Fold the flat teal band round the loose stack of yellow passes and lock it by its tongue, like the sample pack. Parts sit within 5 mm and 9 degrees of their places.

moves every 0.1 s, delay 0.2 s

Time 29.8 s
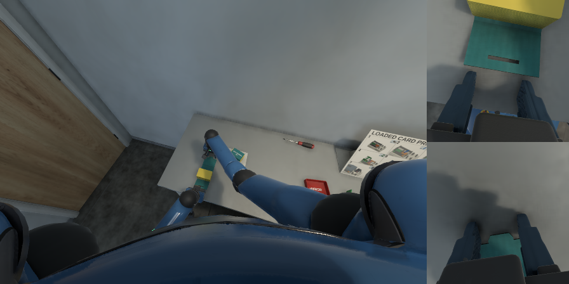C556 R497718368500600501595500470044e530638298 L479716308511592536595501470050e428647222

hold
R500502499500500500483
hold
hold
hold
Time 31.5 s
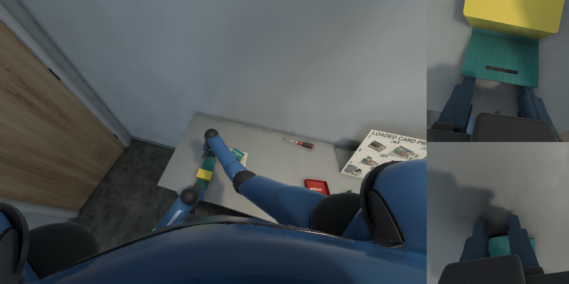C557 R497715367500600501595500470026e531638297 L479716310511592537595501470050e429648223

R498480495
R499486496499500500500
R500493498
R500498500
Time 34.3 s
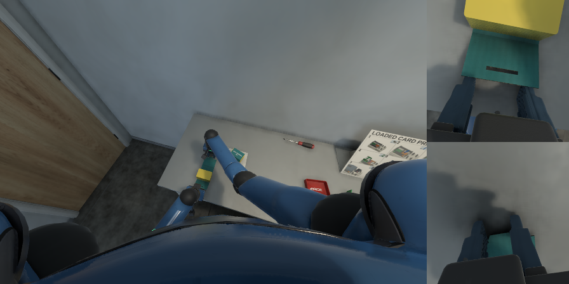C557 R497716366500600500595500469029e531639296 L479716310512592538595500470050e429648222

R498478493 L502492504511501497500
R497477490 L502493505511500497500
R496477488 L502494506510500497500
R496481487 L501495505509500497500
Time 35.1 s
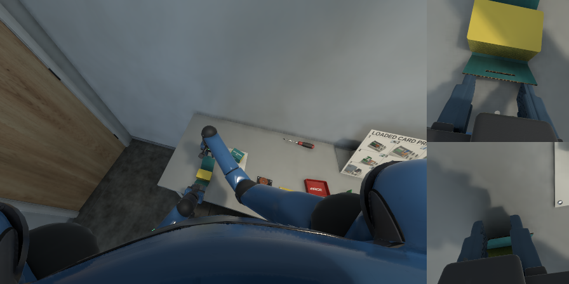C557 R495699359500600501595500469029e533643288 L480711314519577561595500469050e423645217

hold
R500501500500500500509
hold
hold
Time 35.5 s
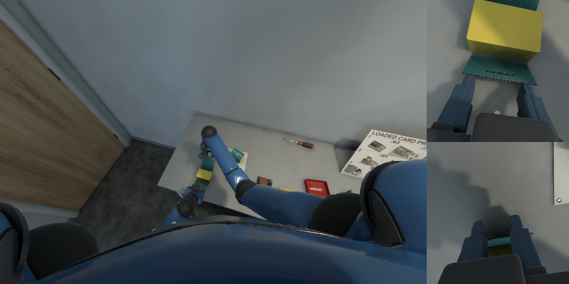C557 R495699358500600500595500469029e533643288 L480711314520577561595500469050e423645216

hold
hold
hold
R501502504
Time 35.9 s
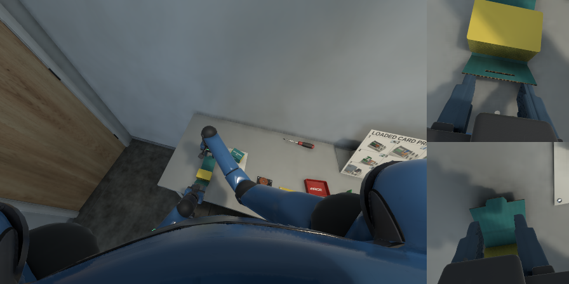C557 R495699358500600500595500469038e533643288 L480711314520577561595500469050e423645217

R503505510
R505514515
R505525519
R504530515
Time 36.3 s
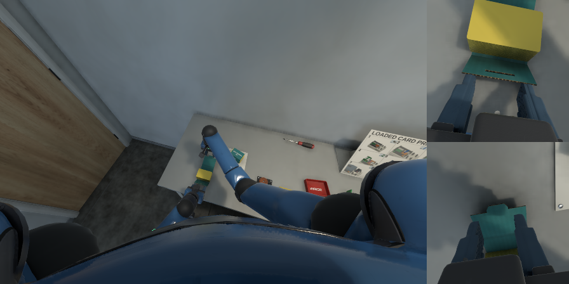C557 R495701361500600500595500469038e532642290 L480711314520577561595500469050e423645217

R502530506
R500522497
R498509493 L500499500
R497498491
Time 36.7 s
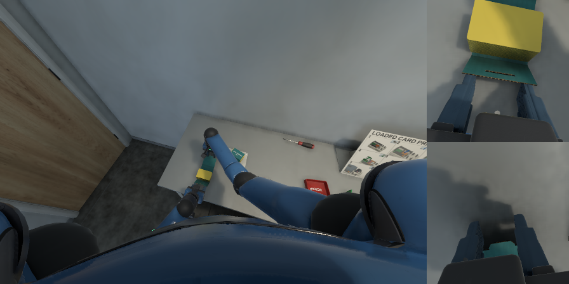C557 R497714366500600500595500469038e531639295 L480711314520577561595500469050e423645216

R497489493 L500499500501500500500
R497483490
R496477485 L500499500
R494476479 L500499500501500499500
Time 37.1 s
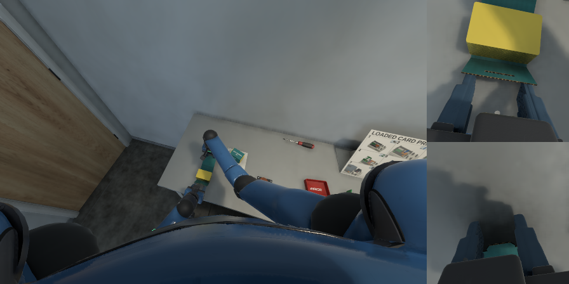C557 R496712363500600501595500469038e531641293 L480711314520576562595500469050e423645217

R492477474
R491481470 L500499499
R490486467
R490491467
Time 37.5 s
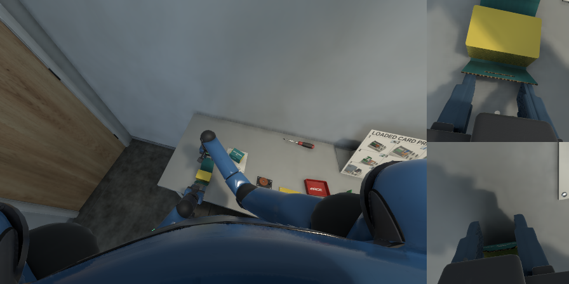C557 R493702353500600501595500469038e533644285 L480711314520576562595500469050e422644216

R491495469
R492501474
R494509478
R495514483
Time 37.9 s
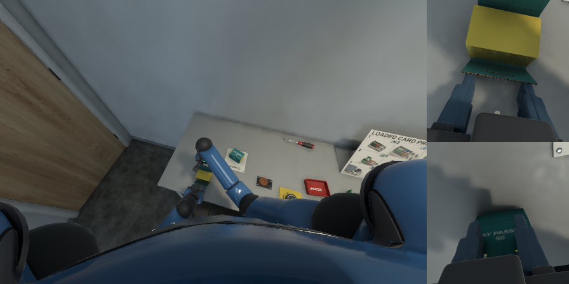C557 R489698341500600501595500469038e535648276 L480710314520576562595500469050e422644216

R496515488
R498515492
R499513496
R500509499
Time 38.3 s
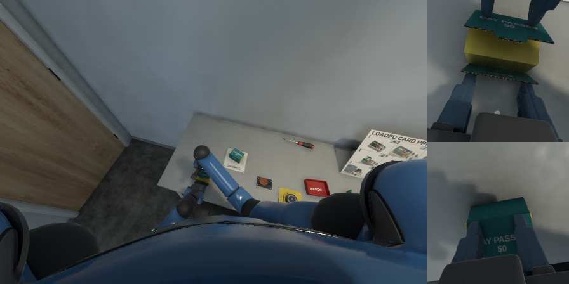C557 R486704333500600500595500469038e537649271 L480710314520576562595500469050e422644216

hold
hold
R501500501 L501496506507499498500
R501500502 L503493511512500497500
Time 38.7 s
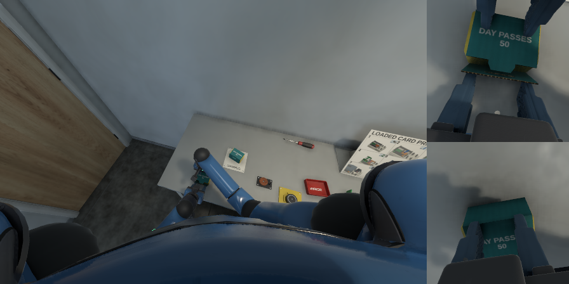C557 R486707332500600500595500469038e537649271 L480710314520576562595500469050e422644216

R500501502 L503495509509500497500
L503496508
R500502499 L503498507501500500500
L502499506
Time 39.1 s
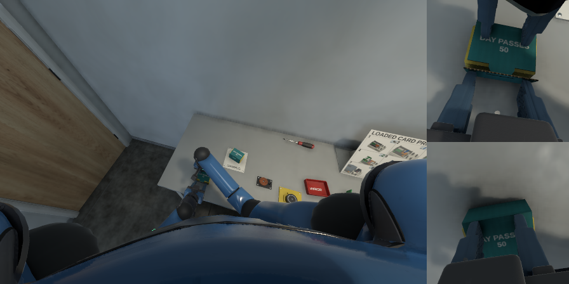C556 R486707333500600501595500469038e537649271 L481709317523567571595500470050e421644216

R500502499
hold
hold
hold
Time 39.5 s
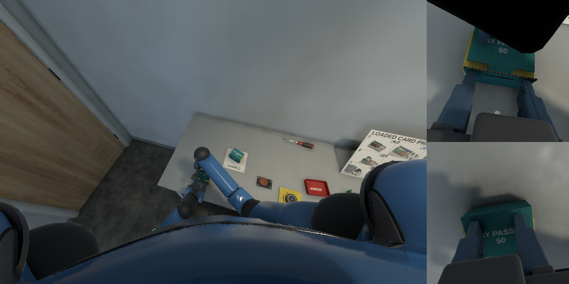C557 R486706333500600501595500469038e537649271 L482708319522567571595500470050e422645217

hold
hold
hold
hold
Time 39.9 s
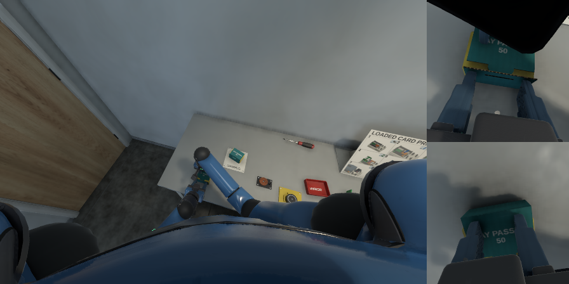C557 R486706333500600501595500469038e537649271 L482708319522567571595500470050e422645217

L498501494
R500501498 L496503486
R499495497 L495506483
R499489496 L495506486
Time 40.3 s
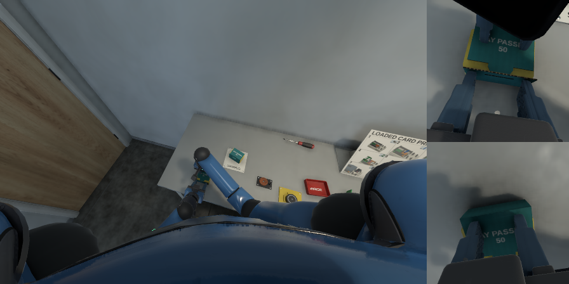C557 R486707333500600500595500469038e537649271 L481709317522567571595500470050e421644216

R500487500 L497504492
R502487505
R503489510
R504491515
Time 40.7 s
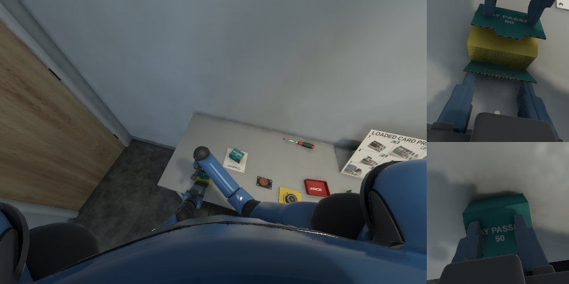C556 R486703332500600500595500469038e537649271 L480711312522567571595500470050e417642215

R507489524
R510489532
R511498536
R510510534
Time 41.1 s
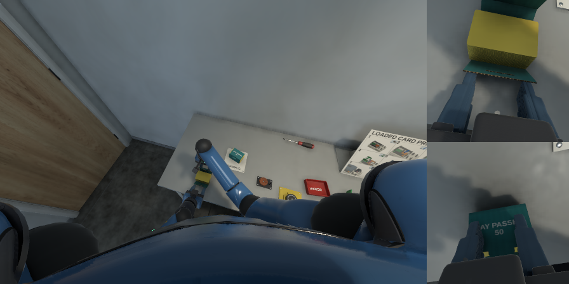C557 R489698341500600500595500469038e536648275 L480711312522567571595500470050e417642215

R507517524
R504518511
R499505495 L500500499
R494490483
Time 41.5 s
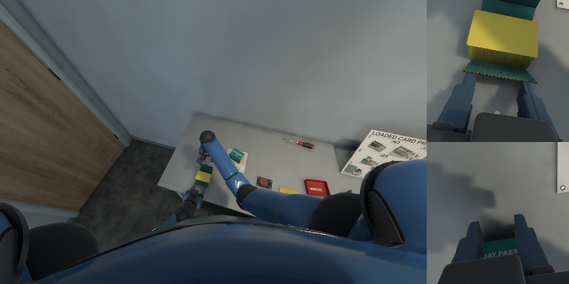C557 R493701353500600500595500469038e533645284 L480711312522567571595500470050e417642214

R492485473
R491488467
R490493468
R491498472
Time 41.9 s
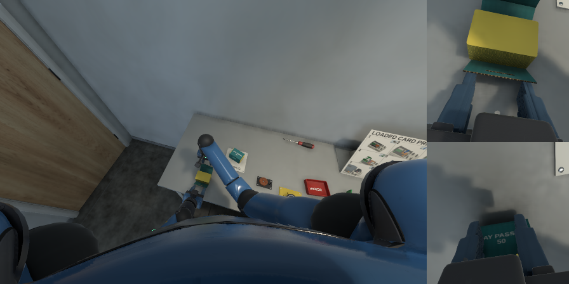C557 R490699345500600501595500469038e534646280 L480711312522567571595500470050e417642215

R493505476
R494512480
R496515486
R497515491
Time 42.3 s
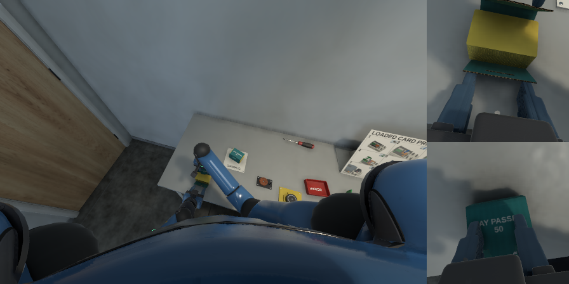C557 R486700333500600501595500469038e537649272 L480711312522567571595500470050e417642214

R498514494
R499511495
R500506497
hold
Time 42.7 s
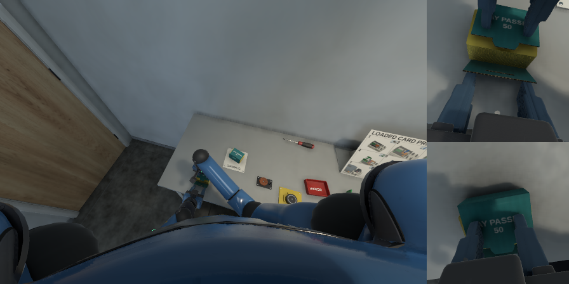C557 R485706329500600500595500469038e538649269 L480711312522567571595500470050e417642215

hold
R500500499 L502497506501500499500
R499500498 L503494511503500499500
R499501498 L504495512503500499500
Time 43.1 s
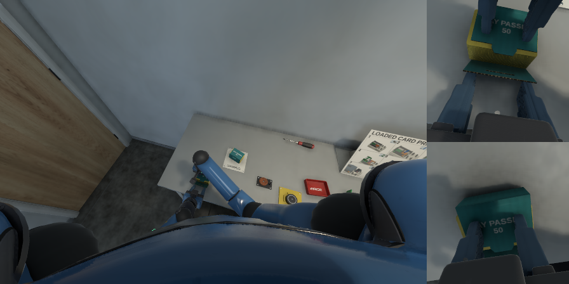C557 R485707329500600500595500469038e538650269 L480711312523567571595500470050e417642215

R499501498 L504497512503500499500
R499501497 L503497510
R499501497 L502498507
L501499505
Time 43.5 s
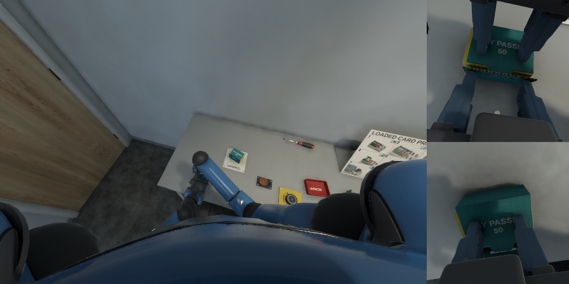C557 R485707328500600501595500469038e538650268 L481709317524563574595500469050e420644216

L501500504
hold
hold
hold
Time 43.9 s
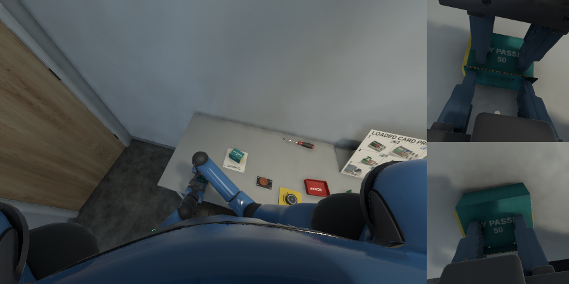C557 R485707327500600501595500469038e538650268 L482709319524563574595500470050e422644216

R500493500499499500532 L498498494497500501520
R500483501 L496495486493500502500
R501472507 L493488477489500503500
R503467511 L491482472486500504500
R504469513 L493483474487500504500
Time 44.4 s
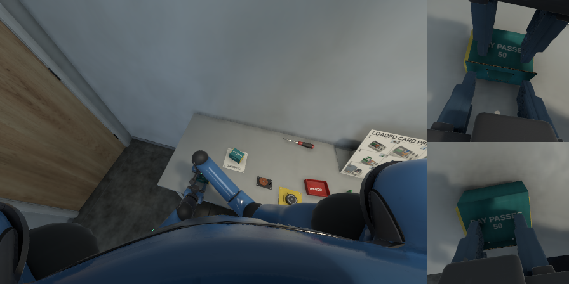C557 R485703327500600500595500470039e538650268 L481707316523567570595500470050e420644215

R504477512 L495487481490500503500
R503487507 L497492490495500502500
hold
hold
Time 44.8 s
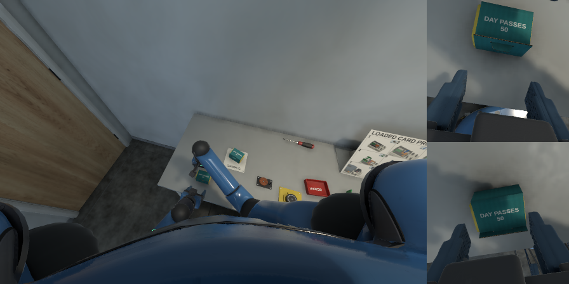C556 R486691333500600500595500470070e536649272 L478700306519580557595500470070e416641212

hold
hold
hold
hold
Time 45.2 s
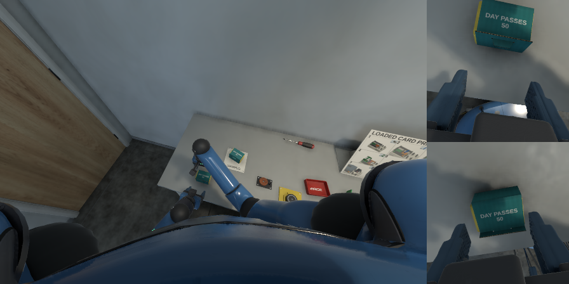C557 R487690333500600500595500470070e536648273 L477700305518581556595500470070e415641212

hold
hold
hold
hold
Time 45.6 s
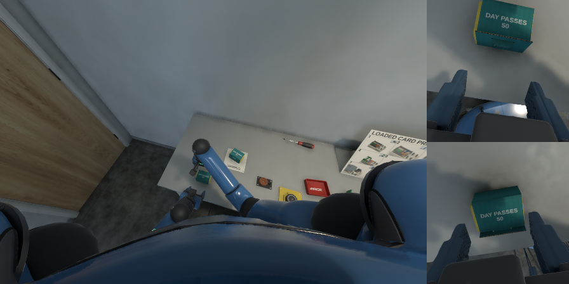C557 R487690333500600500595500470070e536648273 L477700305518581556595500470070e415641212

hold
hold
hold
hold
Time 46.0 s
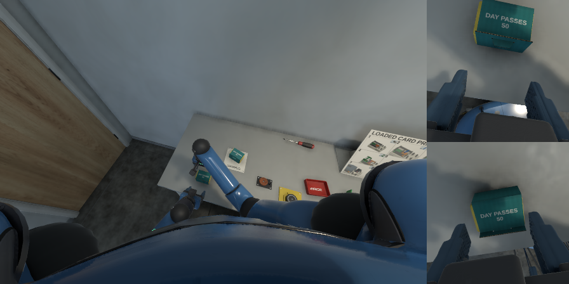C557 R487690333500600500595500470070e536648273 L477700305518581556595500470070e415641212

done
